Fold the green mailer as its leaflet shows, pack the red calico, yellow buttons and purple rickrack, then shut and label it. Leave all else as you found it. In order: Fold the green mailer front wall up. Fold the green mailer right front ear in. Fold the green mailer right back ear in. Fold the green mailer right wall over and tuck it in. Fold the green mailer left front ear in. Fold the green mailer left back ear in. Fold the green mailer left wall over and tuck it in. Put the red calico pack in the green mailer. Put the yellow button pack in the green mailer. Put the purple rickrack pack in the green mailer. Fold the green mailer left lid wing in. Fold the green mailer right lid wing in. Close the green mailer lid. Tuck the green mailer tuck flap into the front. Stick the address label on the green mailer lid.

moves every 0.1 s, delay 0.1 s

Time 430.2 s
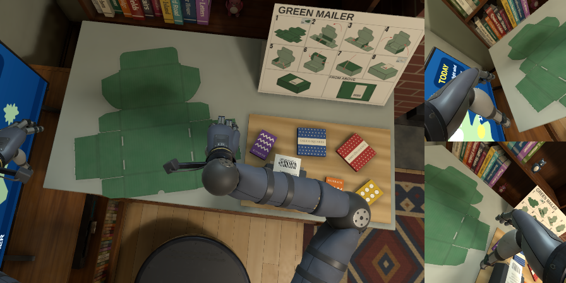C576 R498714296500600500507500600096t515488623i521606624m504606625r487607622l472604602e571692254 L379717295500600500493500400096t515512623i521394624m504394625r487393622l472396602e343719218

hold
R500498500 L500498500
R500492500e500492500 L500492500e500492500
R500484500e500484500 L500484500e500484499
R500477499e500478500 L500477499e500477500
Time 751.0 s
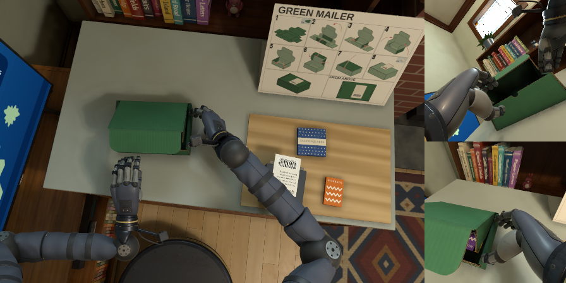C576 R481746317442582502508503600082t517499624i523597625m504596625r487596621l472597606e560712231 L442743288503544590499590456050t515485624i521421626m504421625r487420622l473419609e360730231

Rt497498500 L501489523497500500500
L501482523494500500500
Rt497497500i497497500 L500482522492500500500
Rt496497500i496497500 L499483521491500500500
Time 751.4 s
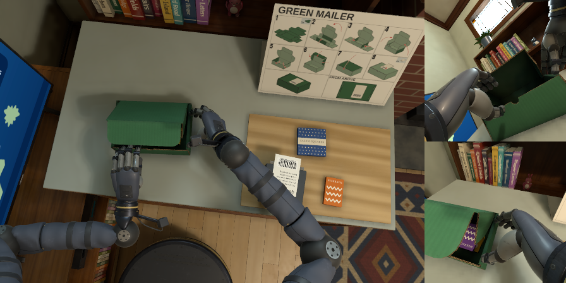C576 R481746317442581502508503600082t517498625i523596626m504596625r487596621l472597606e560712231 L442739297503547588498588453050t515485624i521421626m504421625r487420622l473419609e360727235

L500485519491500500500
R498512497498501499500t496497499 L500491514494500500500
R498512497 L501496506497500500500m501500501
Rt496497499
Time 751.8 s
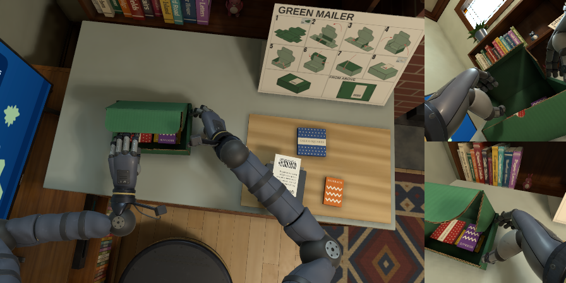C576 R481745317442581502508503600083t516498625i522596625m504596625r487596621l472597606e560712231 L442734304503557582498582443050t515485624i521421626m504421625r487420622l473419609e360723239

Ri496497500 Lm501500500
hold
hold
Ri496496501 Lm499500500
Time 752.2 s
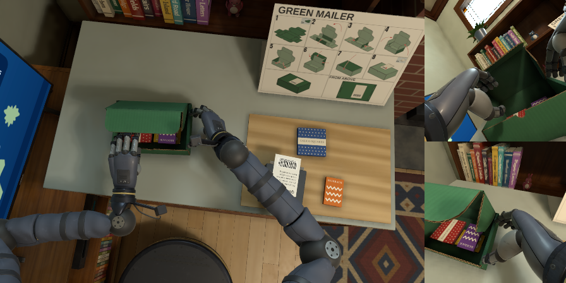C576 R480745317442581502508503600084t514497625i521597625m504596625r487596621l472597606e560712231 L442733304503557582499582443050t515485624i521421626m505421625r487420622l473419609e360723239

Rt498499499 L499501501
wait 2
Ri497495500 L500501501
hold
R499510498
R499505498t499500500
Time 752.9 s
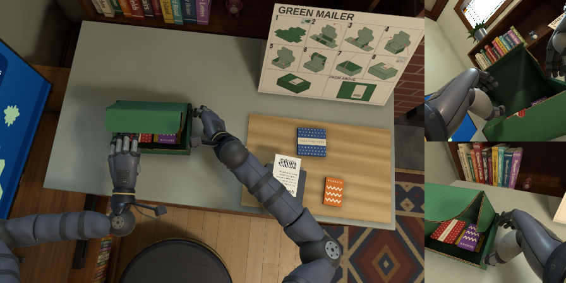C576 R480745317442581502508503600084t514497624i521597625m504596625r487596621l472597606e560712231 L442733304502557582498582443049t515485624i521421626m504421625r487420622l473419609e360723239

R498500498i496494501
R496498498
R495498498499501500500t501500500i498493501
R496503499499501500500t502501501i499495501
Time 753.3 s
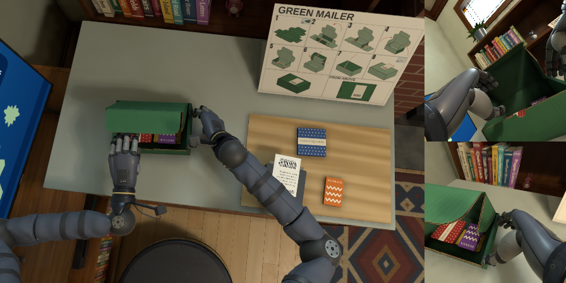C576 R480745317443582502509504600084t513497624i518596625m504596625r487596621l472597606e560712231 L442734304502558582498582443049t515485624i521421626m504421625r487420622l473419609e360723239

R498507499
R499510499i500498500
R499512499i500499500
Ri501500500
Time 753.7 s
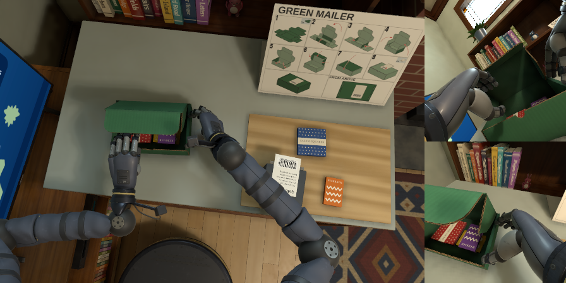C576 R479745317442582503510503599082t515497625i518593626m504596625r487596621l472597606e559713231 L442733304503557582498582443049t515485624i521421626m504421625r487420622l473419609e360723239

Ri501501500
Ri501501500
Rt498501499i501502500
Rt497501499i501502500 L499501503499500500500
Ri501503500 L499502506496500500500e499494505
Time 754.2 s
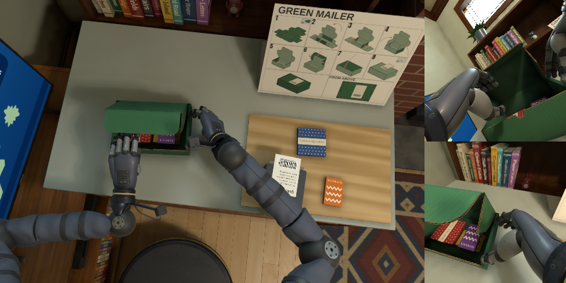C576 R480745317442581503510503599082t517497625i520593626m504596625r487596621l472597606e559713231 L442733303503557582498582443049t515485624i521421626m504421625r487420622l473419609e360723239

Rt496501500i501503500 L499502508494501501500
Ri501503500 L498502510492501501500
R497510500t495501500i501503500 L498502510492500500500
L498501509492500500500
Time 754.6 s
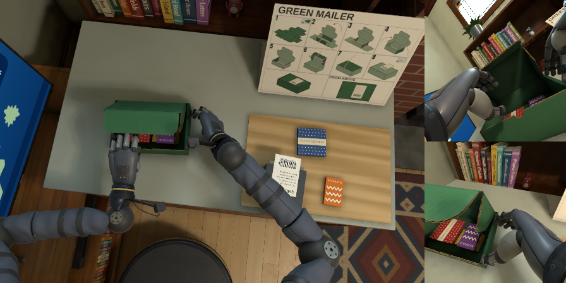C576 R479746316442581503510504599084t516497624i522596626m504596625r487596621l472597606e559713231 L442734306503564577497577437049t515485624i521421626m504421625r487420622l473419609e359721241

Rt497501500i498499500 L499501508492501500500
Rt501500500 L499501509492501500500
Ri497497500 L499502509492500500500m501499500
Rt502500500 L499502508492500500500
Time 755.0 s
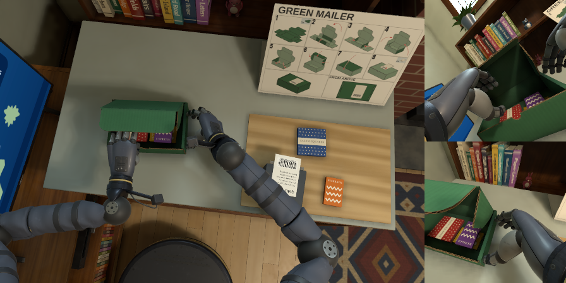C576 R479747316442582503510504599084t512498624i523599625m504596625r487596621l472597606e559713231 L441735309503572569497569428049t515485624i521421626m504421625r487420622l473419609e359719243

Ri497496500 L500503507492500501500
L500504506492500501500
Ri497495501 L500504506492500500500
Ri500499500 L500504505492500500500
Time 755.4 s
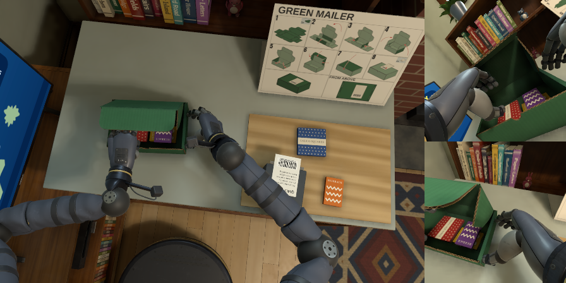C576 R479747316442582503510503599083t514498624i521598625m504596625r487596621l472597606e559713231 L441736311502579562496562421050t515485624i521421626m505420625r487420622l473419609e360717245

L500504504492500500500
Ri501501500 L501503504492500500500
Ri501501500 L501503505492500501500e502493507
L500504505492500501500e502492507
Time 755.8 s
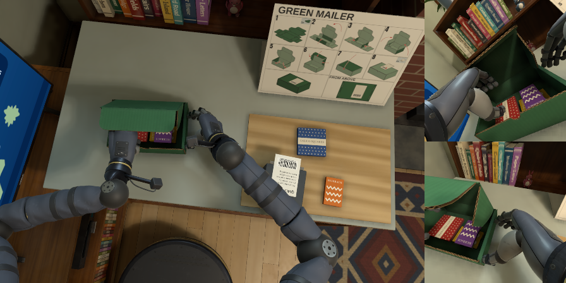C576 R479748316443582502509505599082t514498624i520595625m504596625r487596621l472597606e559713231 L441738313502586552497552415050t515485624i521421626m505420625r487420622l473419609e361715247

L500505505492500500500
L500505505492500500500
L500504504493500500500
L500503504493500500500
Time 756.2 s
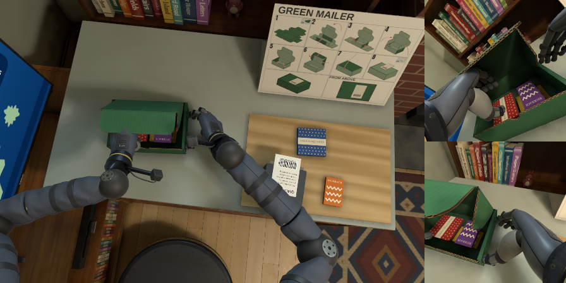C576 R479748316443582501509505599082t514498624i521596625m504596625r487596621l472597606e559713231 L441741315502592540496540408050t515485624i521421626m505420625r487420622l473419609e362713249

L500504504493500500500
L500505504494500501500
L500505504494501501500
L500504504494500500500m499501500
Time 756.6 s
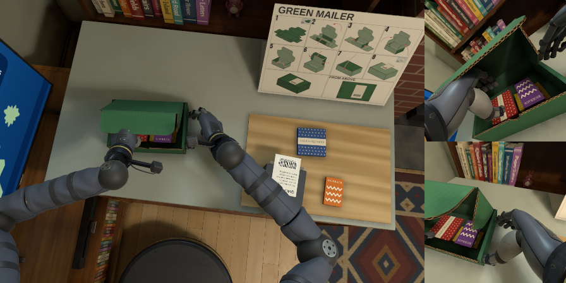C576 R479748316443582502509505599082t514498624i521596625m504596625r487596621l472597606e559713231 L441743317501595532496532405050t515485624i521421626m505420625r487420622l473419609e363712251

L500504504494500500500
L500505503494500500500
L500505503494500500500
L500505504494500500500
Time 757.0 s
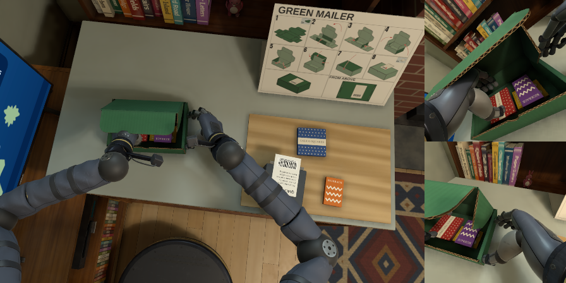C576 R479748316443582502509505599082t514498624i521596625m504596625r487596621l472597606e559713231 L441745318501597523495523403049t515485624i521421626m504421625r487420622l473419609e365711252

L501505504494500500500m500499500
L501505504494500500500
L500505504495500501500
L499504504495500501500
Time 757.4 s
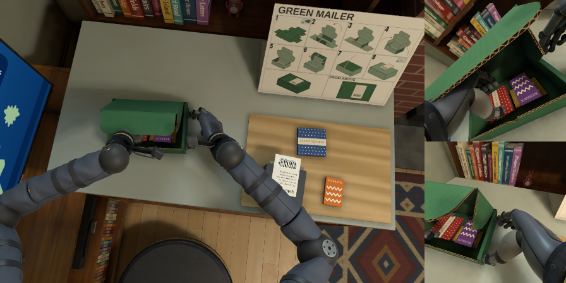C576 R479748316443582502509505599082t514498624i521596625m504596625r487596621l472597606e559713231 L442747319501599513495513401050t515485624i521421626m504421625r487420622l473419609e367711253

L500504503495500500500
hold
L500501500499500500500
hold
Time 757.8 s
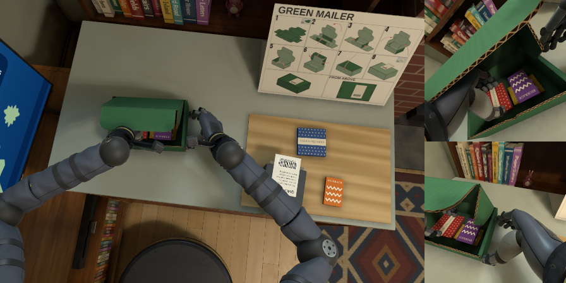C576 R479748316443582502509505599082t514498624i521596625m504596625r487596621l472597606e559713231 L441749320501600507495507400050t515485624i521421626m504421625r487420622l473419609e368710254

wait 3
L500499499
hold
hold
R500494504
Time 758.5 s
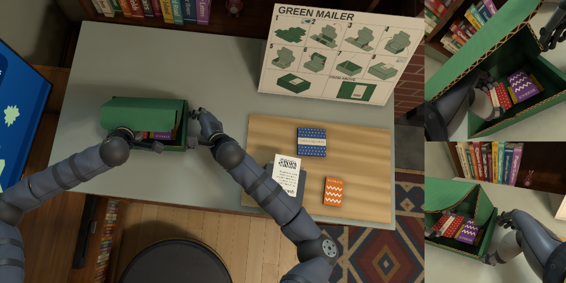C576 R479748316443582501509505599082t514498624i521596625m504596625r487596621l472597606e559713231 L441749320500600507495507400050t515485624i521421626m504421625r487420622l473419609e368710254

R499489507
R495489508
R490494505
R490500502
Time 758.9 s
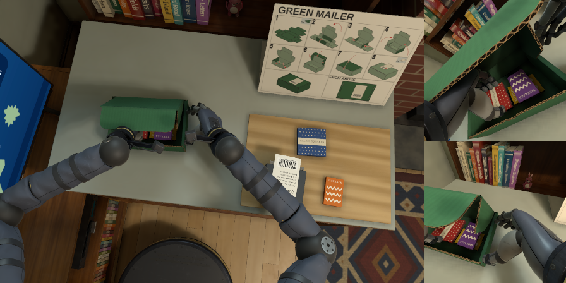C576 R478745319443582502509505599082t514498624i521596625m504596625r487596621l472597606e557712233 L441749320500600507495507400050t515485624i521421626m504421625r487420622l473419609e368710254

R494505501500501500500
R498508500
R499509499 L500500500
R500509499 L498500502
